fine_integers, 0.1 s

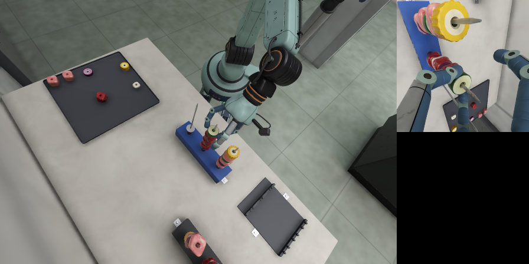R 507 14 234, 49 -27 -83, 30 -84 45, 58, tips 0 -9 146, 50 29 147, -38 23 147. Base. Camera 773 -45 743, -44 0 -90, -32 93 16
50729,1400,23375,26180,5730,6231,5779,0,-890,14625,5001,2893,14681,-3766,2277,14703,0,0,0

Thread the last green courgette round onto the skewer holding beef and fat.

50737,1409,23376,26183,5733,6231,7019,0,-1690,14725,5020,2909,14680,-4766,2878,14703,4,18,0
